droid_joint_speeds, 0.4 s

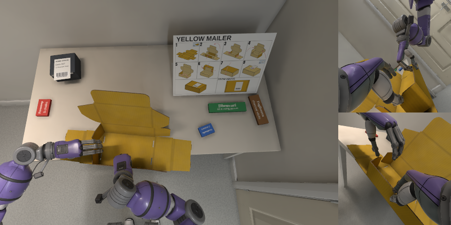R joints 59 18 -48 130 15 -107 43, 419 -13 861, -5 -1 -100, 97 25 -5, 0, tips 16 42 124, 19 56 126, 4 51 124, -12 46 120. L joints 57 49 -30 101 116 -58 -71, 482 106 905, 17 -55 -82, -5 82 -56, 59, tips 15 -10 125, 21 -84 126, 4 -84 126, -13 -85 121. Torso joints 390. Base. Camera 369 -189 1721, 32 -1 -95, 0 -100 1

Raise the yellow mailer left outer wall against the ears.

[0.00, 0.00, 0.00, 0.00, 0.00, 0.00, 0.00, 1.00, -0.003, 0.000, 0.002, 0.000, 0.000, 0.000, 0.000, 0.000, 0.000, 0.000, 0.000, 0.000, 0.52, 0.02, -0.41, 0.22, -0.72, -0.17, 0.77, 0.38, 0.000, 0.000, 0.000, 0.000, 0.000, 0.000, 0.000, 0.000, 0.000, 0.000, 0.000, 0.000, 0.000, 0.000, 0.000, 0.000]
